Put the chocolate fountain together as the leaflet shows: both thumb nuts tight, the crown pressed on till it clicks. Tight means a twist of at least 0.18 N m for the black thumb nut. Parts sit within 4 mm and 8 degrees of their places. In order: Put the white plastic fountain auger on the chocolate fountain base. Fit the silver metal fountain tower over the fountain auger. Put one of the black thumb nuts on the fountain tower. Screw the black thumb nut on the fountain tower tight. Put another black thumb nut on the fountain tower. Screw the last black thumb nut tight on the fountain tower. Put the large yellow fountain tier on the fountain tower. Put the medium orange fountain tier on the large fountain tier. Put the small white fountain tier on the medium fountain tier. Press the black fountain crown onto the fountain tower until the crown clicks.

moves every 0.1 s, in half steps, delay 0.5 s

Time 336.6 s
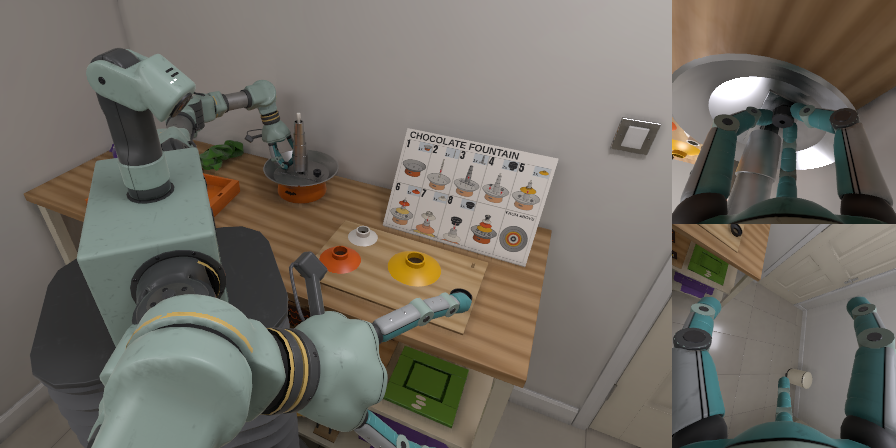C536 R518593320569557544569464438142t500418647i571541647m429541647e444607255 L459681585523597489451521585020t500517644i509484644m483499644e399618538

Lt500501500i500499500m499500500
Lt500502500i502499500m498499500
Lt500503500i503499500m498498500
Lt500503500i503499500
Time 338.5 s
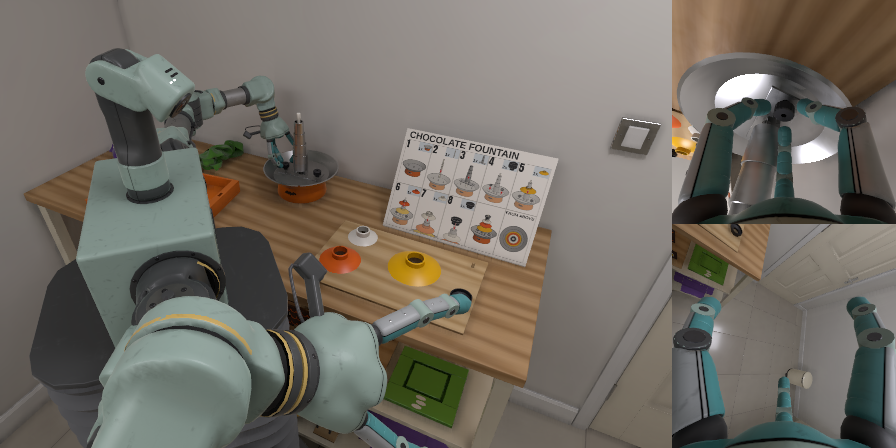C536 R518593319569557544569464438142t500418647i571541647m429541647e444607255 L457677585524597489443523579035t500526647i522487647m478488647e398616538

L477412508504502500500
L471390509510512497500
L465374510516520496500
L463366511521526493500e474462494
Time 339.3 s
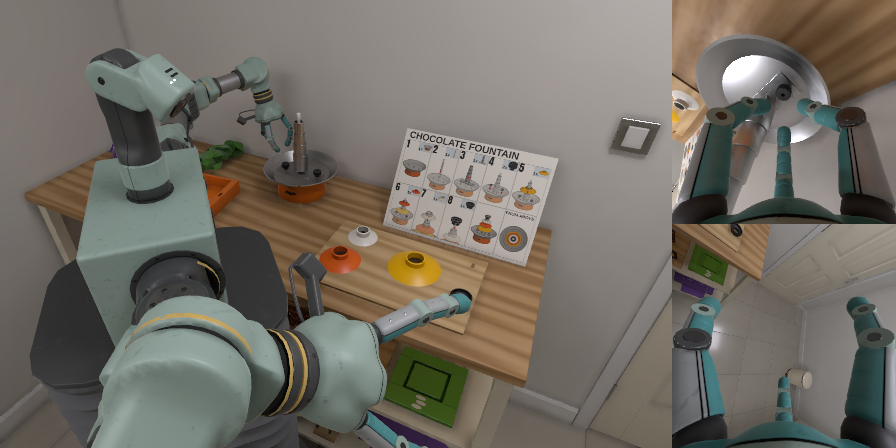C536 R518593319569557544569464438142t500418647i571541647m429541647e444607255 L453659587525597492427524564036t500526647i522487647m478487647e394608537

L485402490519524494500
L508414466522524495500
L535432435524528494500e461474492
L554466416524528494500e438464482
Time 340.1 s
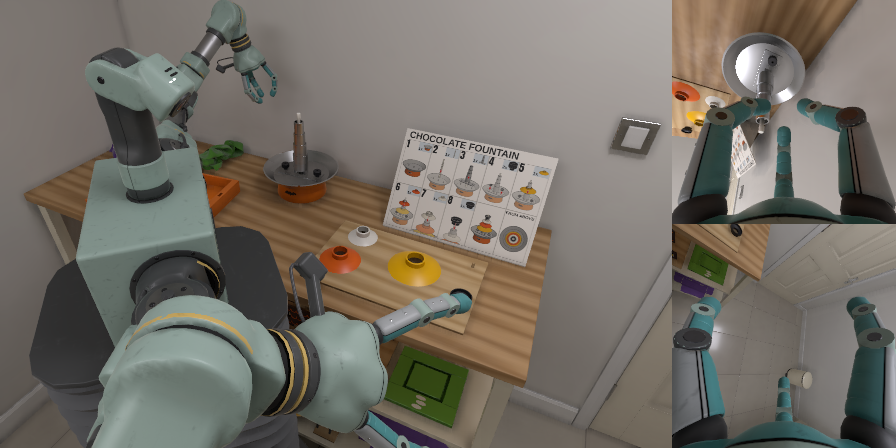C536 R518593319569557544569464438142t500418647i571541647m429541647e444607255 L447620587532594508454508588036t500526647i522487647m478487647e392604537

hold
hold
hold
hold
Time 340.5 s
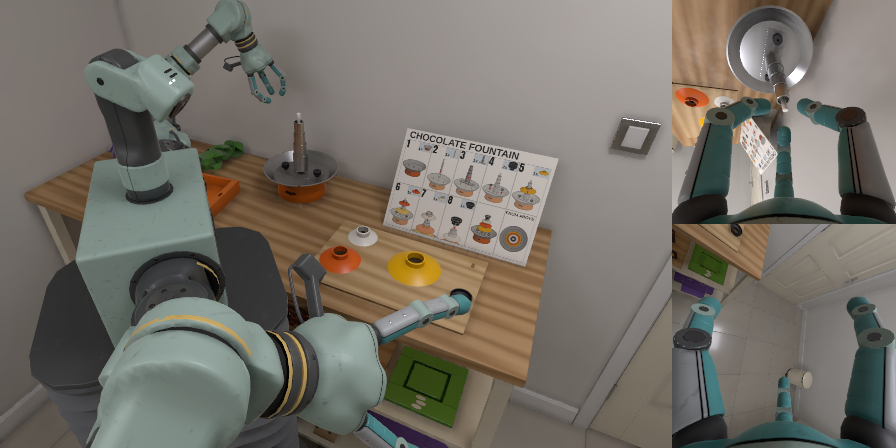C536 R518593319569557544569464438142t500418647i571541647m429541647e444607255 L456618574536592515467498594036t500526647i522487647m478487647e384600533

hold
L496496497
hold
hold
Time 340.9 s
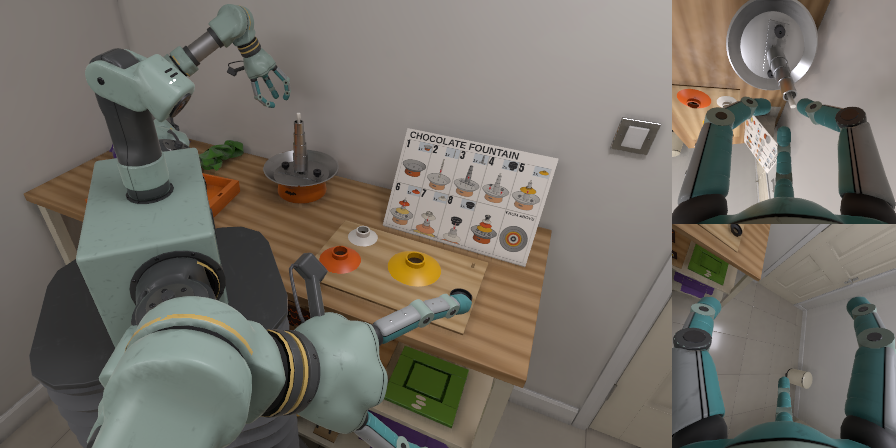C536 R518593319569557544569464438142t500418647i571541647m429541647e444607255 L457619573538592515469498595036t500526647i522487647m478487647e383600533

hold
L525516466508510498500
L554536432518522495500
L576552406524530494500
L581556398527532492500
L582558400526532490500
L582558400525534491500
L582560400525534491500
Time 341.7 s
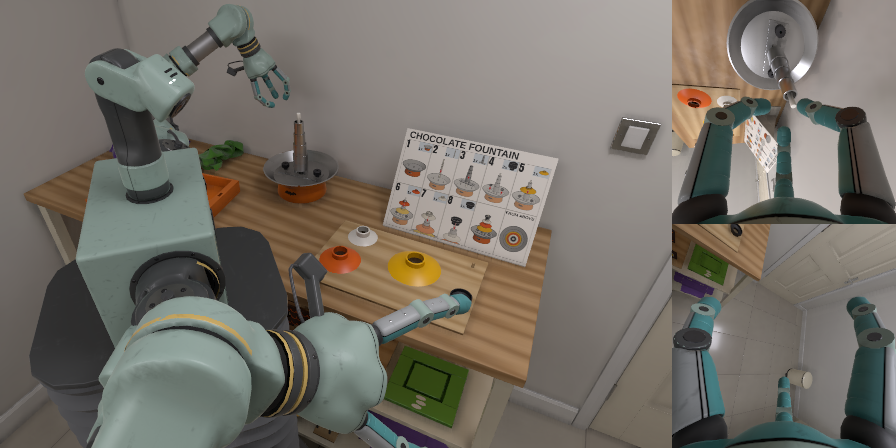C536 R518593319569557544569464438142t500418647i571541647m429541647e444607255 L459621570538591516471496596036t500526647i522487647m478487647e381600532

L580560401525534491500
L580560401525532491500
L580558401525532491500
L580558401525532491500
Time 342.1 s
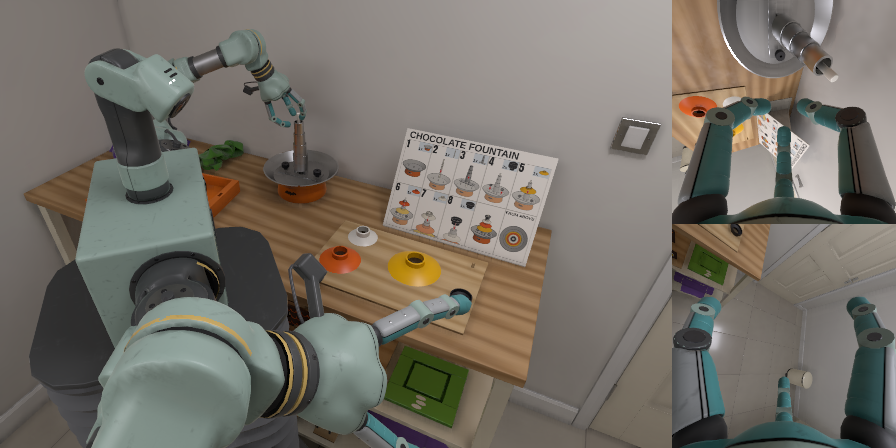C536 R518593319569557544569464438142t500418647i571541647m429541647e444607255 L474630554546586522489481597036t500526647i522487647m478487647e381601532

L581558403526532490500
L581558403527532492500
L581558403527532492500
L581558403526532493500e615578501
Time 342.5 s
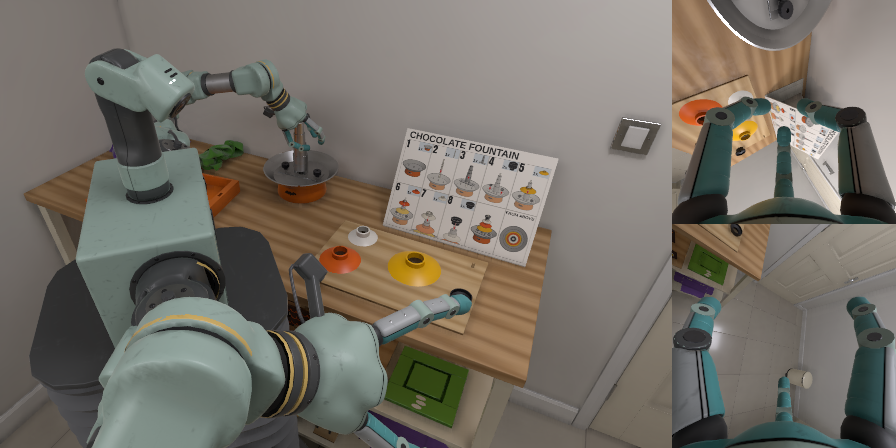C536 R518593319569557544569464438142t500418647i571541647m429541647e444607255 L489641538554580525506467594036t500526647i522487647m478487647e390606536

L581560403525532491500e615580489
L579558404525532491500
L579560404526532490500
L580560406527532492500
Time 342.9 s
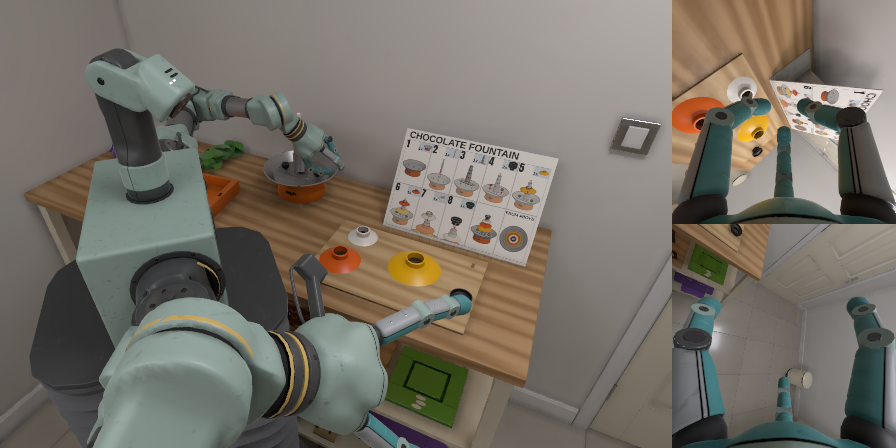C536 R518593319569557544569464438142t500418647i571541647m429541647e444607255 L503651521562574526522452585036t500526647i522487647m478487647e408618539

L582562409527532492500
L581564414526532493500
L579564427523530492500
L568560453517524493500
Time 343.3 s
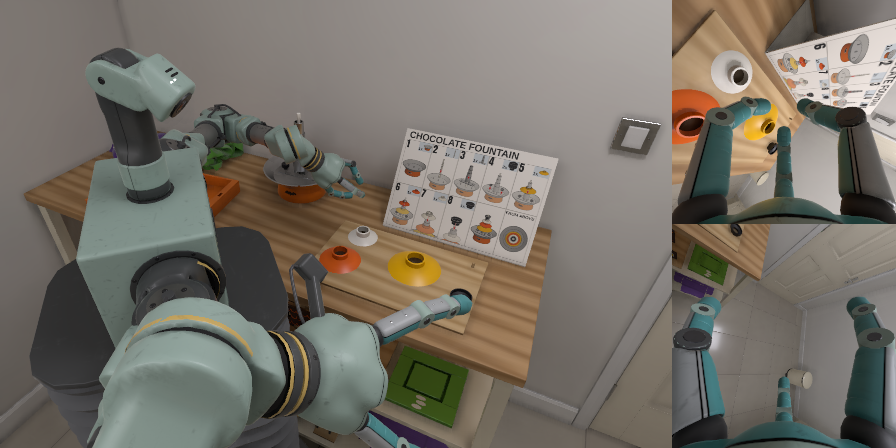C536 R518593319569557544569464438142t500418647i571541647m429541647e444607255 L518662505570567524534439571036t500526647i522487647m478487647e427632537

L553552480513516495500
L530534500
L512516505
hold
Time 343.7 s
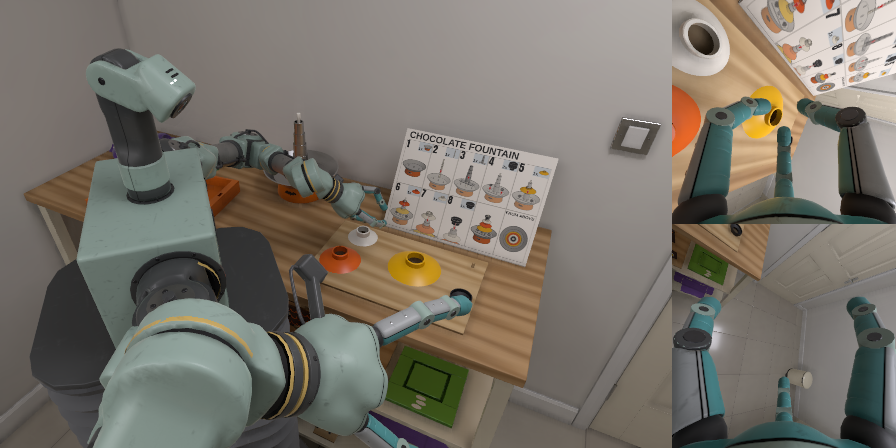C536 R518593319569557544569464438142t500418647i571541647m429541647e444607255 L533673489577560520543427553036t500526647i522487647m478487647e442646529

hold
hold
hold
hold
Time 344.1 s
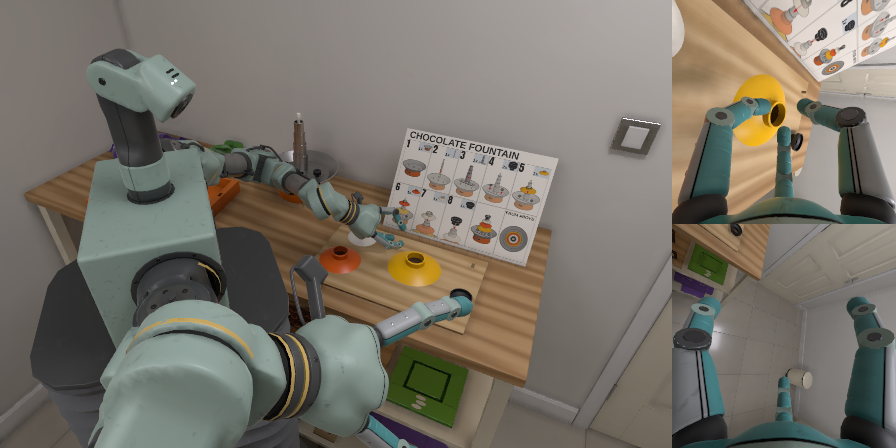C536 R518593319569557544569464438142t500418647i571541647m429541647e444607255 L542681485580557517546422543036t500526647i522487647m478487647e446650526

hold
L497498504
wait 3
Lt500503500i494504501m492495500
Lm487493502
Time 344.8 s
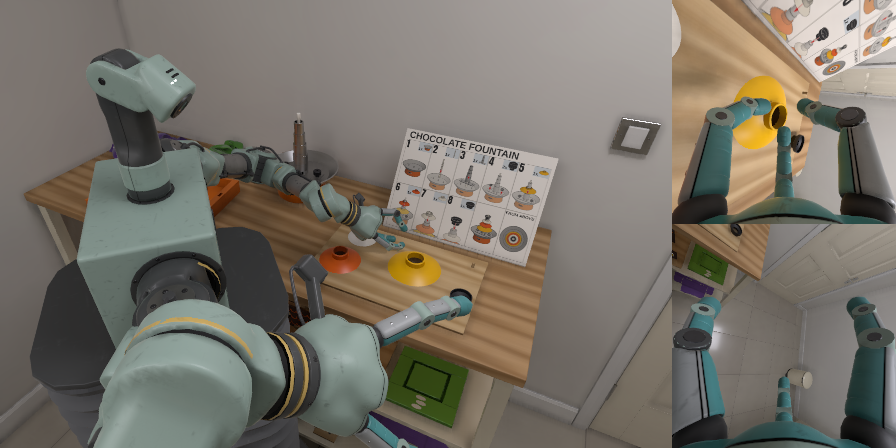C536 R518593319569557544569464438142t500418647i571541647m429541647e444607255 L542681485580557517546422543036t500526647i522487647m478487647e446650526

Lt500502500i494504501m486492503
Li493504499m486492502
Lm486492501
Lm487492500
Lm488493499
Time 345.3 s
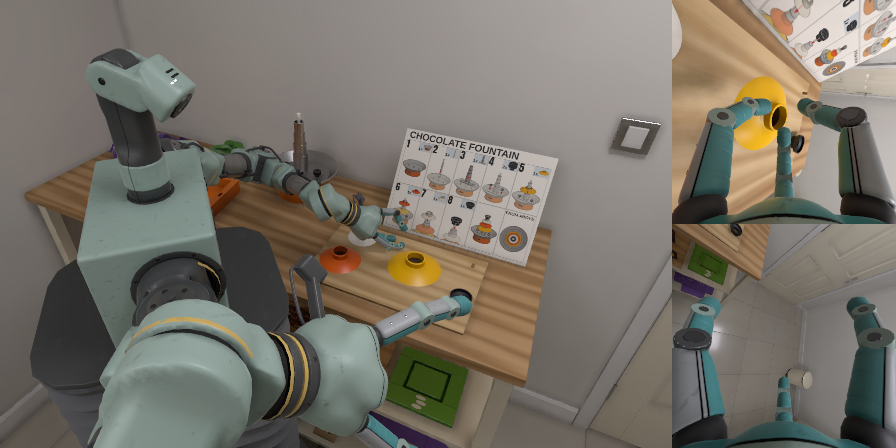C536 R518593319569557544569464438142t500418647i571541647m429541647e444607255 L542682486580557517546422543039t500528647i519489648m472484647e446650526

Lm489494498
Lm490494497
Lm493496498
hold
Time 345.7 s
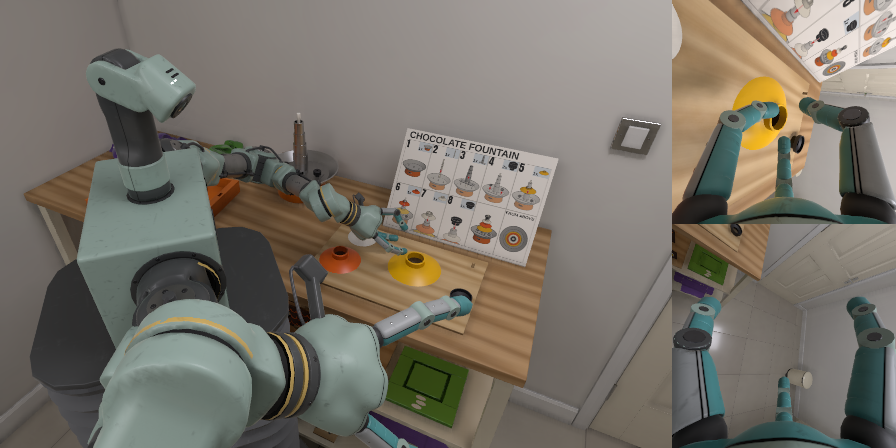C536 R518593319569557544569464438142t500418647i571541647m429541647e444607255 L542682486580557517546422543047t500528647i513493647m455474650e446650526

hold
L514514497
L532530492
L548546487498500501500
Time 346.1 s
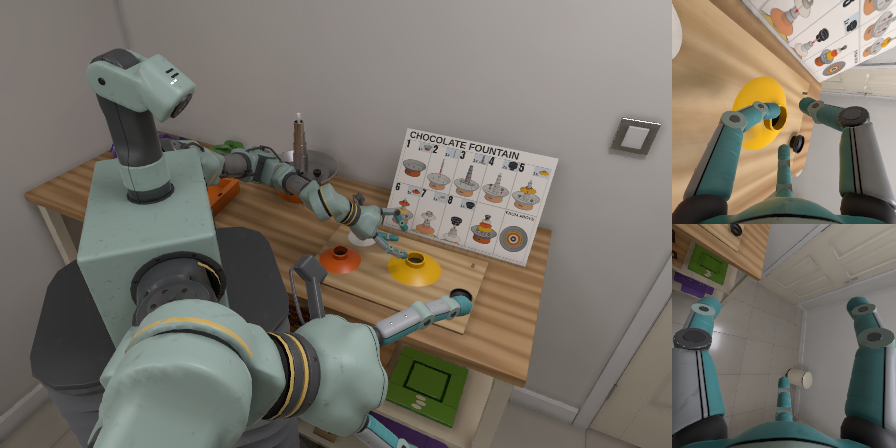C536 R518593319569557544569464438142t500418647i571541647m429541647e444607255 L542682486580557517546422543056t500528647i512493647m443467647e446650526

L552546490
L544540492
L532528496
L517514498
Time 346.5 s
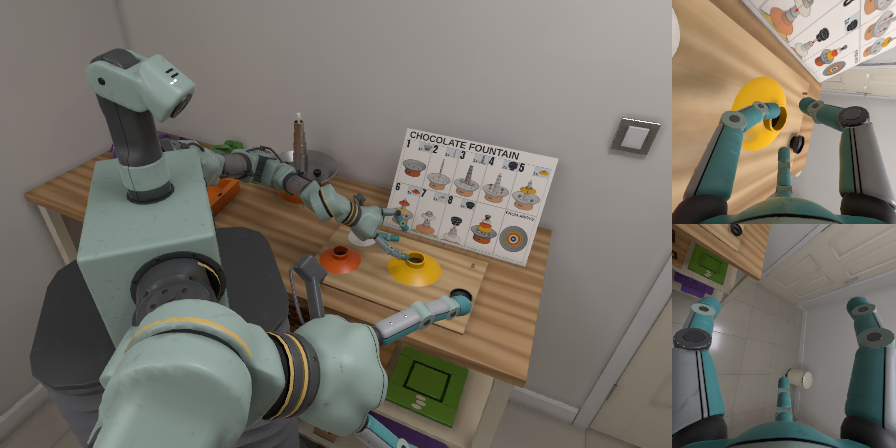C536 R518593319569557544569464438142t500418647i571541647m429541647e444607255 L544684485580557517546422543057t500528647i512493647m442467647e447651525

hold
hold
L498498501
hold
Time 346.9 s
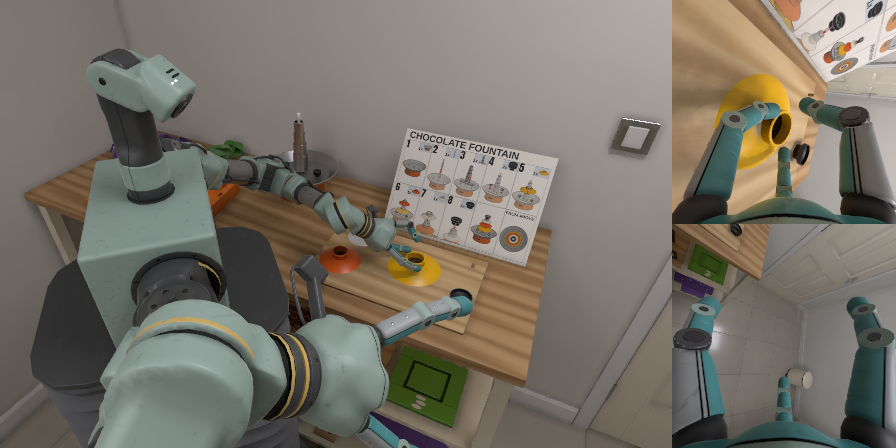C536 R518593319569557544569464438142t500418647i571541647m429541647e444607255 L553691484580557517546423544057t500528647i512493647m442467647e452655520

Lm506504501
Lm509505501
Lm509505501
Lm508504501
Lm506504500
Lm507504500
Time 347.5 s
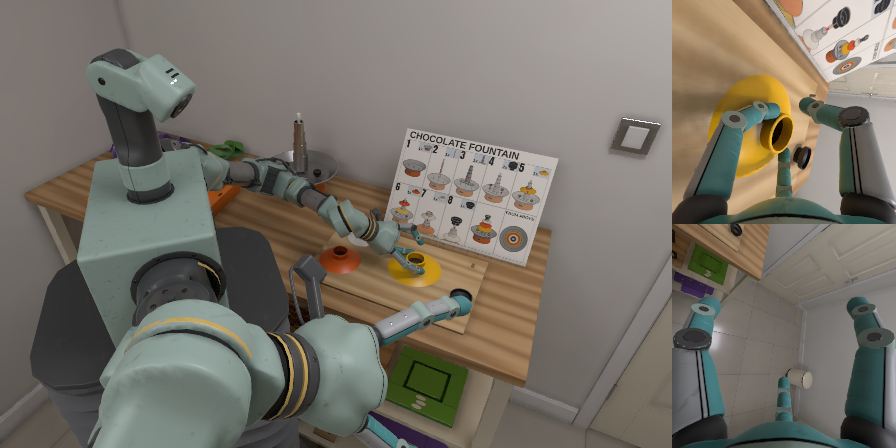C536 R518593319569557544569464438142t500418647i571541647m429541647e444607255 L554692483580557517546423544057t500528647i512493647m442467647e453655519

Li498500500m508504500
Li497499499m509505500
Li495498499m509505500
Li492497498
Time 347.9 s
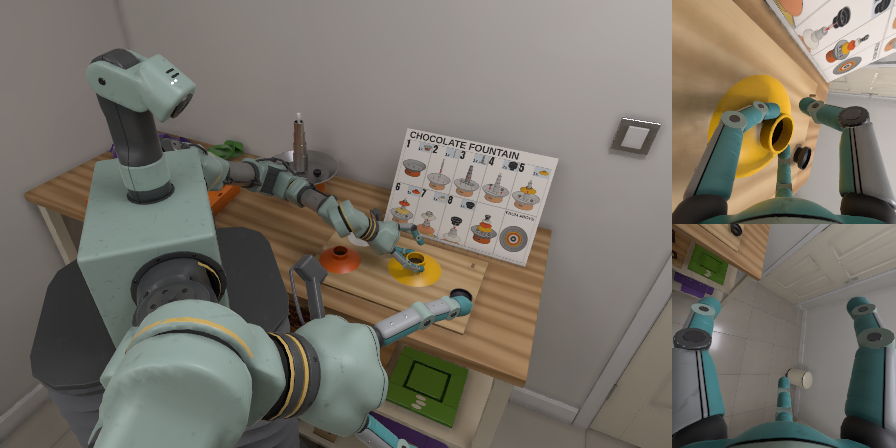C536 R518593319569557544569464438142t500418647i571541647m429541647e444607255 L554692483580557517546423544050t500528647i512493647m451472648e453655519

Li491497497
hold
hold
L498492501
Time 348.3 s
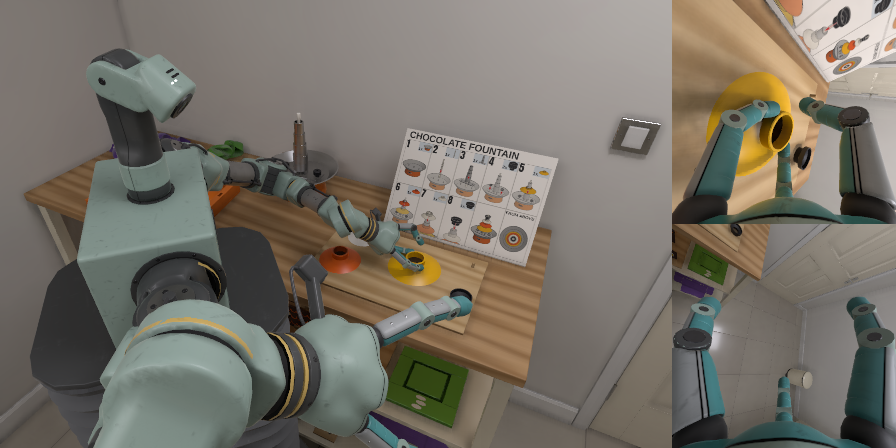C536 R518593319569557544569464438142t500418647i571541647m429541647e444607255 L554692483580557517546423544048t500528647i514494647m454474648e453655519

L498484501
L498474501
L496468502
L496464502
L496464502
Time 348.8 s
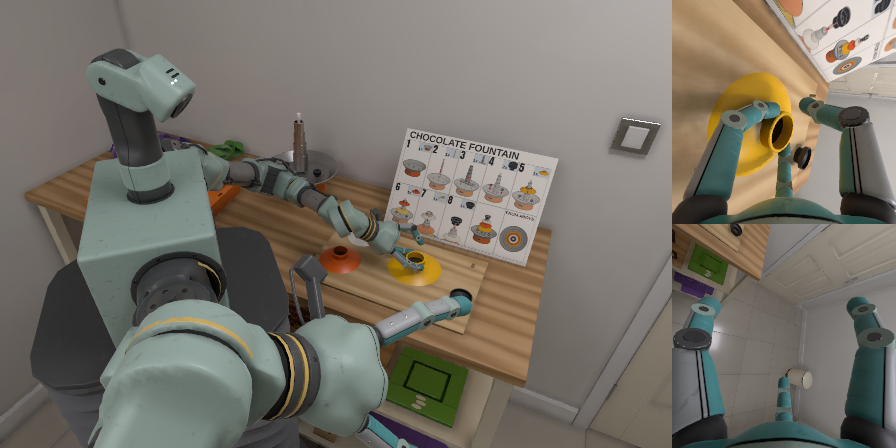C536 R518593319569557544569464438142t500418647i571541647m429541647e444607255 L554692483580557517546423544048t500528647i513494647m453474648e453655519

L498474501
L498484501
hold
hold
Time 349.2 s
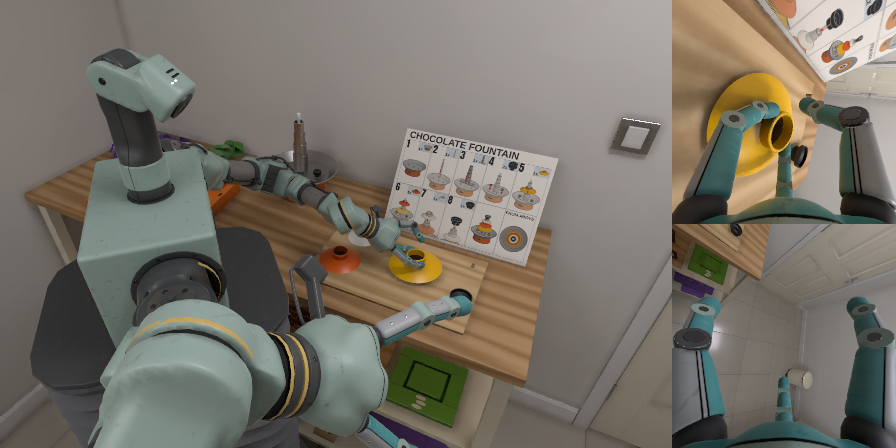C536 R518593319569557544569464438142t500418647i571541647m429541647e444607255 L554688483580557517546423544049t500528647i513493647m453474648e454653520

hold
L496476502
L490454508499496498500
L474432528499490498500
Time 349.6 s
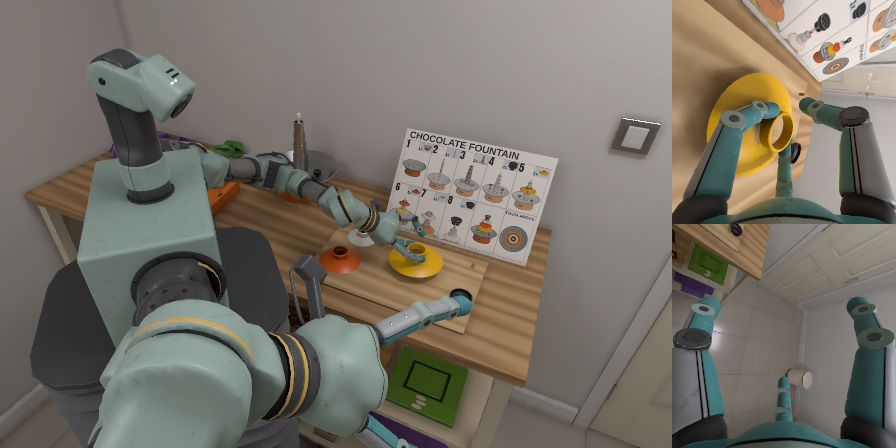C536 R518593319569557544569464438142t500418647i571541647m429541647e444607255 L554685483580557517546423544049t500528647i513493647m453474648e454652521

L453428551500482500500
L435426572500478500500
L423426584500474500500
L419428590500472500500
L418428591500472500500
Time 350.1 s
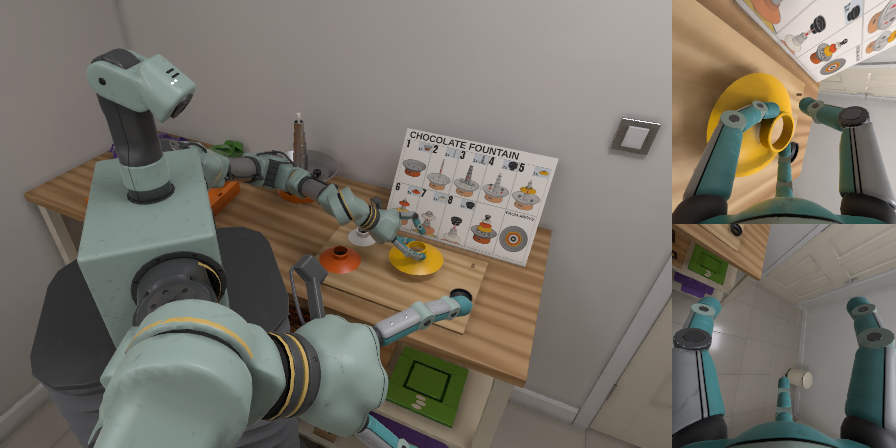C536 R518593319569557544569464438142t500418647i571541647m429541647e444607255 L553680484580557518545423544049t500528647i513493647m453474648e454649522

L418430591500472500500
L418432591500472500500
L418432591500472500500
L418432591500472500500
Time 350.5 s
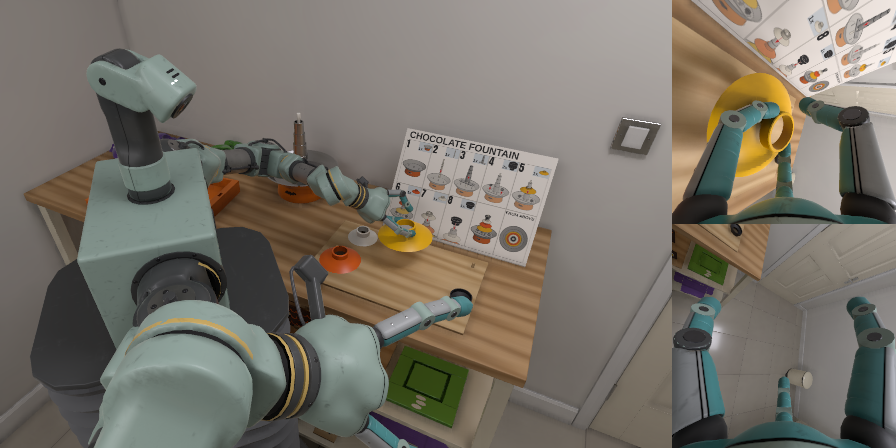C536 R518593319569557544569464438142t500418647i571541647m429541647e444607255 L542668496577557528539423550049t500528647i513493647m453474648e445642529

L418432591500472500500
L418430591500472500500
L418432591500472500500
L418430591500472500500
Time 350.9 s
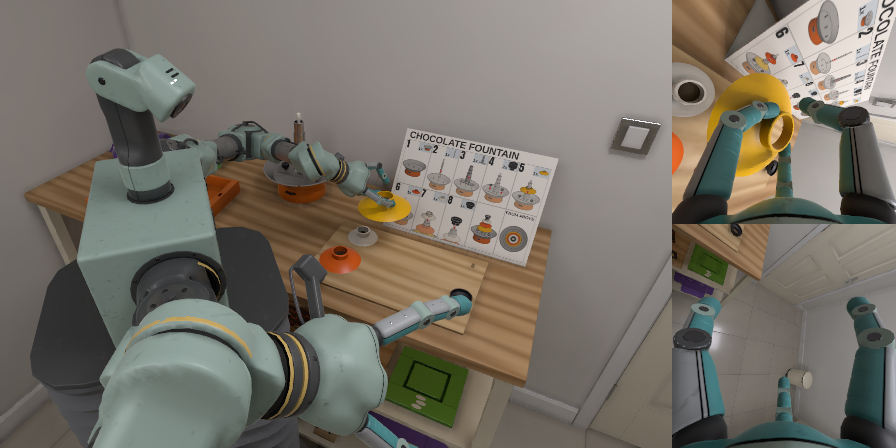C536 R518593319569557544569464438142t500418647i571541647m429541647e444607255 L528657512572557540530423556049t500528647i513493647m453474648e433632536

L418432591500472500500
L418430591500472500500
L418432591500472500500
L418432591500474500500
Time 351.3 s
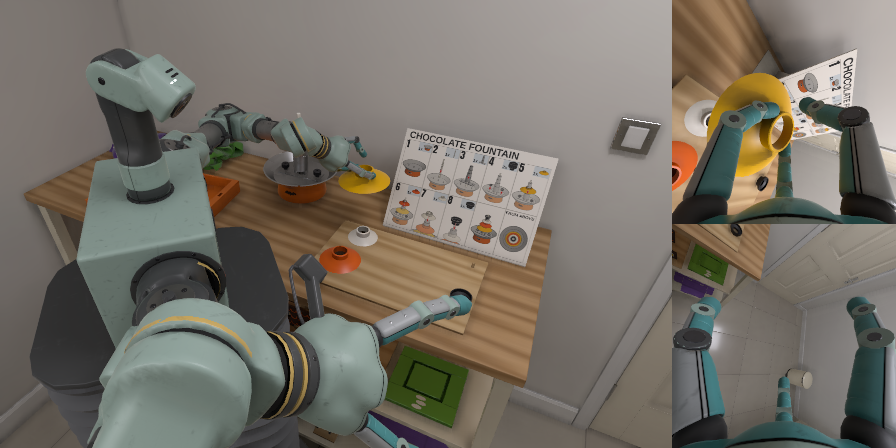C536 R518593319569557544569464438142t500418647i571541647m429541647e444607255 L514645528564557551521423560049t500528647i513493647m453474648e419622539

L419434593500472500500
L417436594500472500500
L415442595500472500500
L413452596500472500500
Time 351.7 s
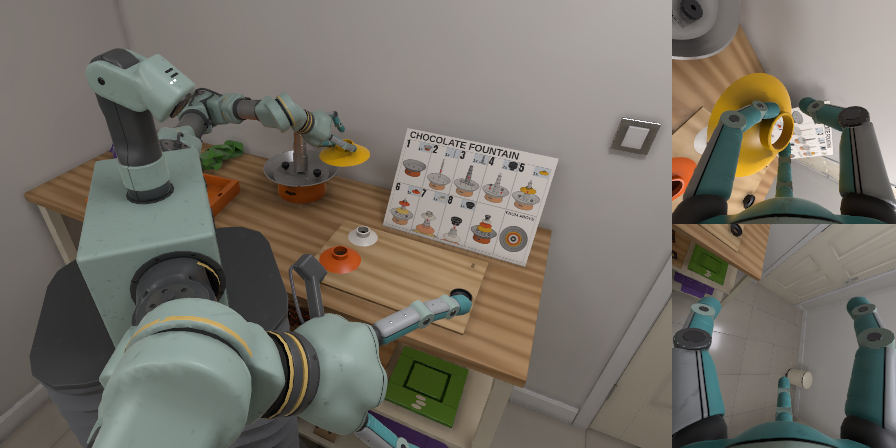C536 R518593319569557544569464438142t500418647i571541647m429541647e444607255 L500634544555557561510423563049t500528647i513493647m453474648e404613539

L416472592500474500500e442480482
L420494587501476502500e444484481
L433512573500484500500e445490480
L447516557e453488480
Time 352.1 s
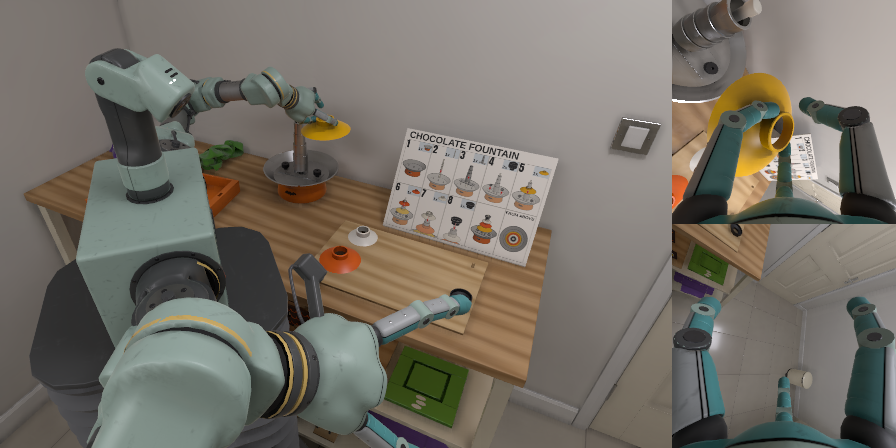C536 R518593319569557544569464438142t500418647i571541647m429541647e444607255 L486623560544557569500423564049t500528647i513493647m453474648e393607537

L466512534
hold
hold
hold
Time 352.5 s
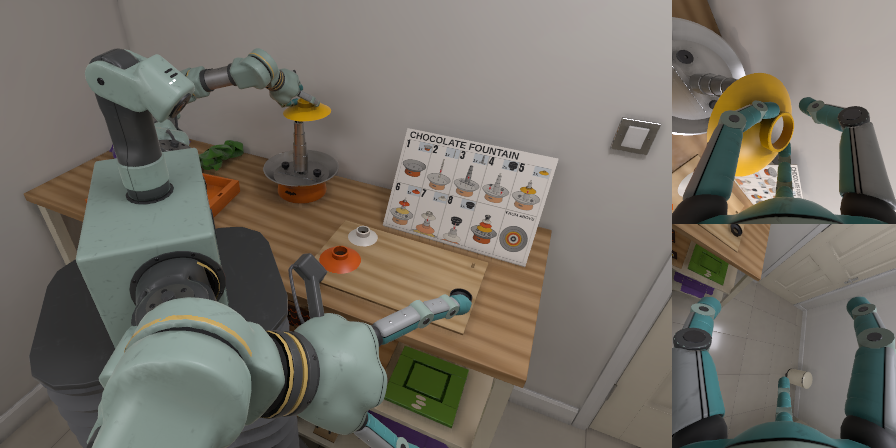C536 R518593319569557544569464438142t500418647i571541647m429541647e444607255 L471619576534557575491423563049t500528647i513493647m453474648e383603533

hold
hold
L498496496
L500496496
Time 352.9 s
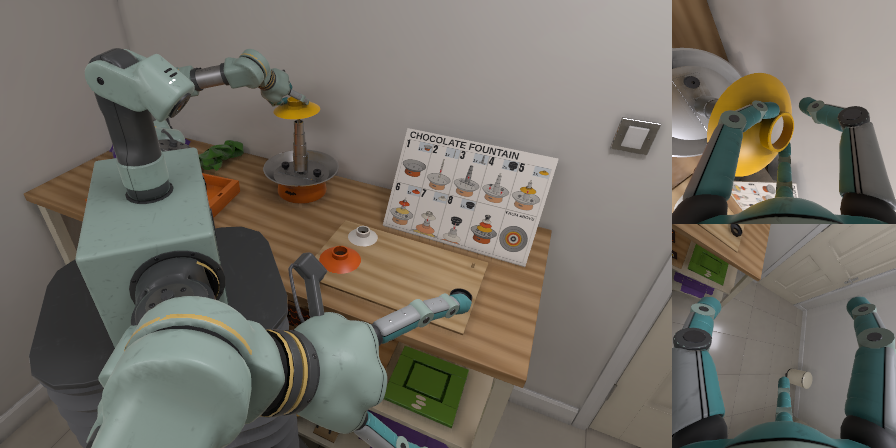C536 R518593319569557544569464438142t500418647i571541647m429541647e444607255 L466622582532557575490423563049t500528647i513493647m453474648e379602531

hold
hold
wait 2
L503506496500500504500
L506520494500500509500
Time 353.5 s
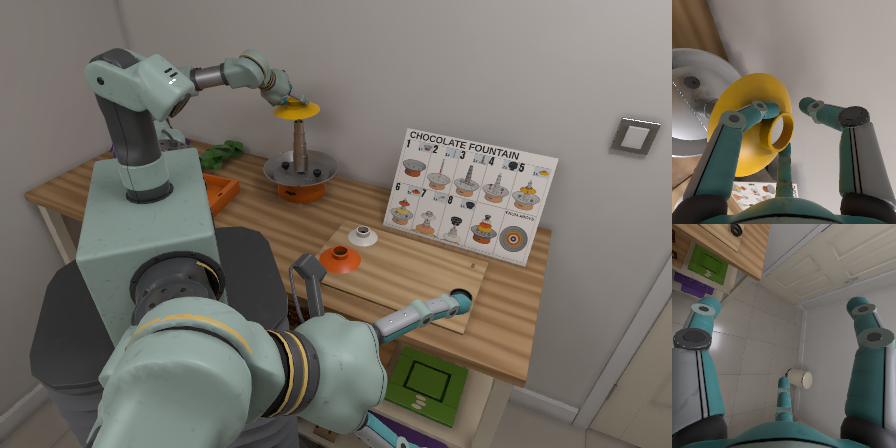C536 R518593319569557544569464438142t500418647i571541647m429541647e444607255 L466621582532557575490423563049t500528647i513493647m453474648e379602532

L506546494
L503570496
L498590496
L496598497
L496600497
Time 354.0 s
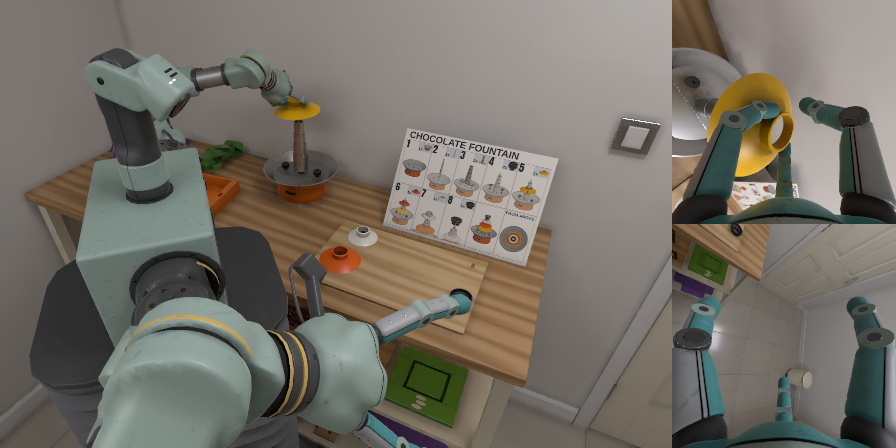C536 R518593319569557544569464438142t500418647i571541647m429541647e444607255 L467623581531558575491423563049t500528647i513493647m453474648e380603532

L499596498
L499582498
L499564498
L496548497
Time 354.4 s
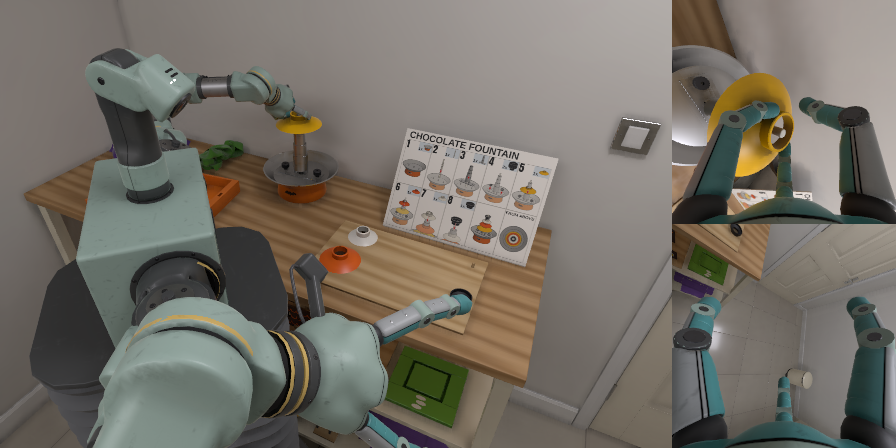C536 R518593319569557544569464438142t500418647i571541647m429541647e444607255 L467637581530558576493423563049t500528647i513493647m453474648e380603532

L496538497
L496534497
L499532498
L499532498
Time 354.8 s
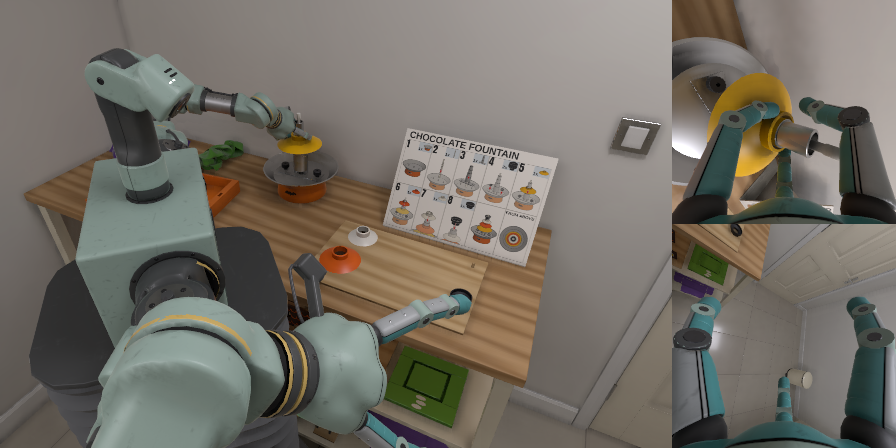C536 R518593319569557544569464438142t500418647i571541647m429541647e444607255 L467652581530559575493423563049t500528647i513493647m453474648e381603533

L499528498
L497518499
hold
hold
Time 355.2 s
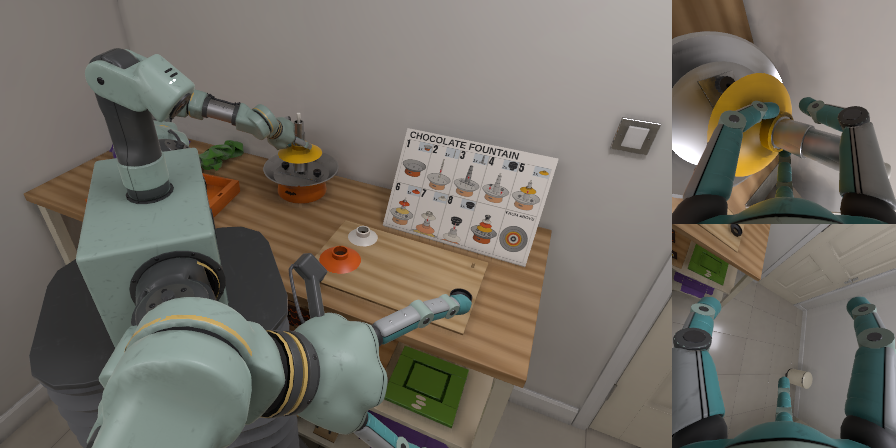C536 R518593319569557544569464438142t500418647i571541647m429541647e444607255 L467659581530559575493423563049t500528647i513493647m453474648e383604533

hold
hold
Li499500500m491495499
Li498500500
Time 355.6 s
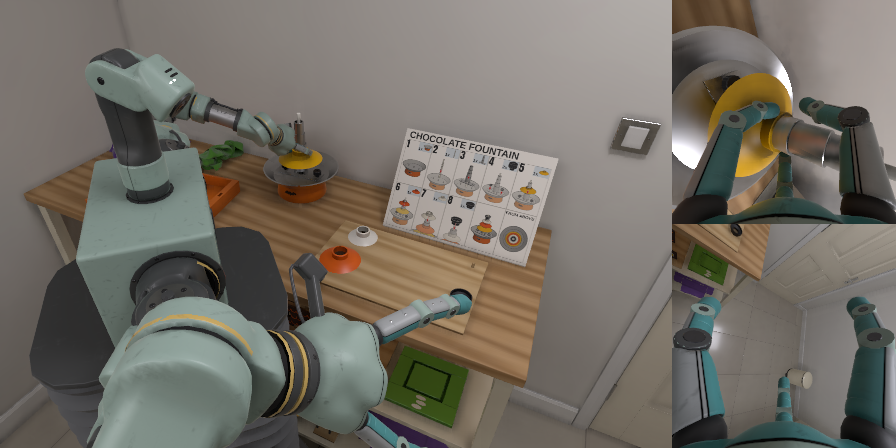C536 R518593319569557544569464438142t500418647i571541647m429541647e444607255 L467663581530558575493423563048t500528647i513493647m453475648e384605534

Lm491494499
Li498499501m493495499
Li498498501m497498500
Li498497500m499500501
Li499496499m501501501
hold
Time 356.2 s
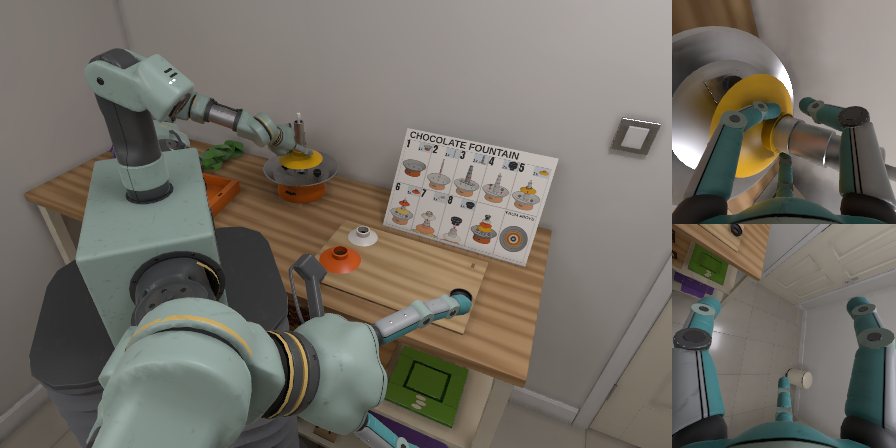C536 R518593319569557544569464438142t500418647i571541647m429541647e444607255 L467663581530559575493423563053t500528647i512494647m446472648e384605534

Li500495499
Li500496499
Li500496500
hold
Li498498501
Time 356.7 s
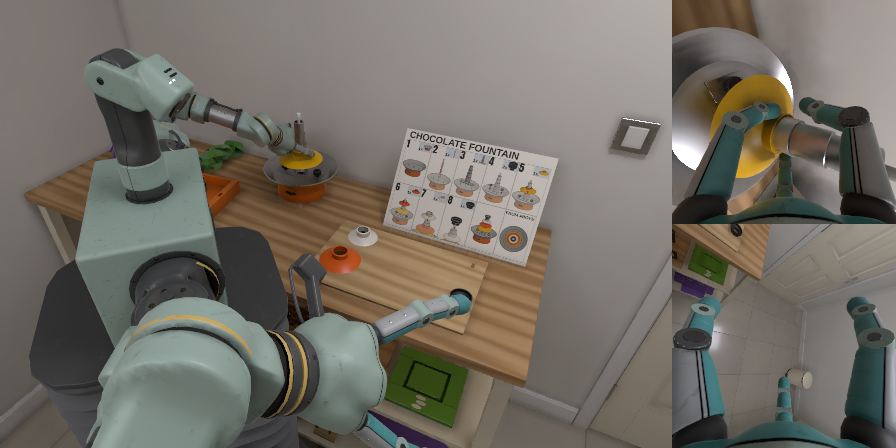C536 R518593319569557544569464438142t500418647i571541647m429541647e444607255 L467663581530559575493423563056t500528647i512493647m442469648e384605534

L497498495i496500500
L488490475i495500500
L478480453i495500500
L467468427500510500500e456476478
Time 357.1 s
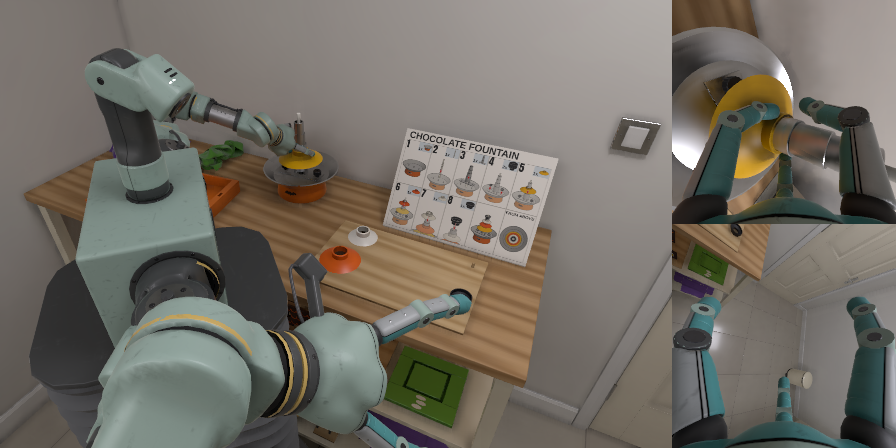C536 R518593319569557544569464438142t500418647i571541647m429541647e444607255 L467663581530558575493423563056t500528647i512493646m442469648e384605534

L465462412500520500500i498501500e440468469
L483462407498532501500i502501500m501499499e444468469
L514466410499540503500i504500500e462478480
L549472423499546503500m501498499
L571482434499550503500
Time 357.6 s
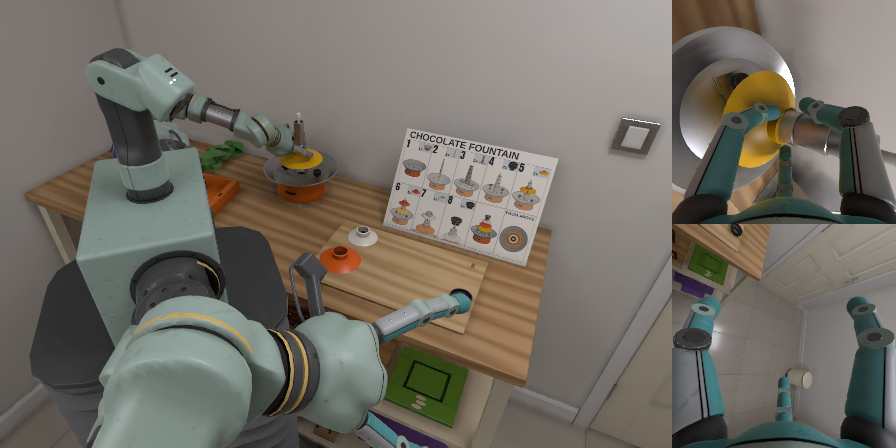C536 R518593319569557544569464438142t500418647i571541647m429541647e444607255 L465661575531559575494423563054t500528647i508493647m442469648e380603532

L580492438496550502500
L577502433496550502500
L565512423496550502500
L552520416498550501500
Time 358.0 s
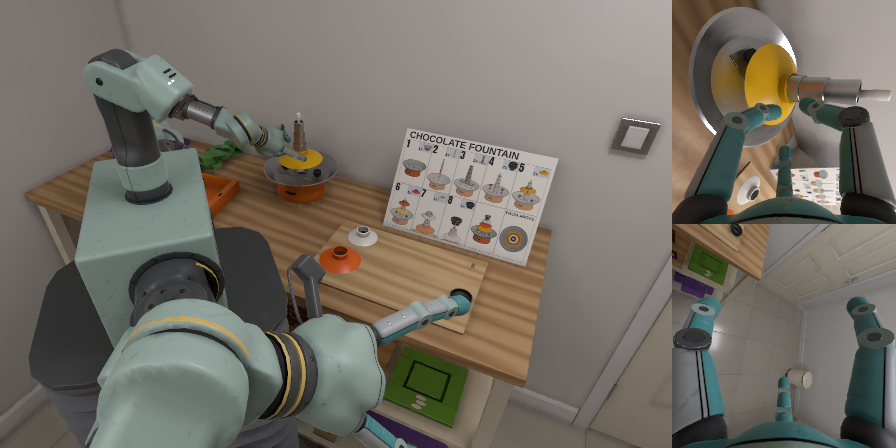C536 R518593319569557544569464438142t500418647i571541647m429541647e444607255 L466655559545559567508423563055t500528647i511493646m444468647e373599528

L542526415498550501500
L534532417498548501500
L528536418498548501500
L523540417498548501500
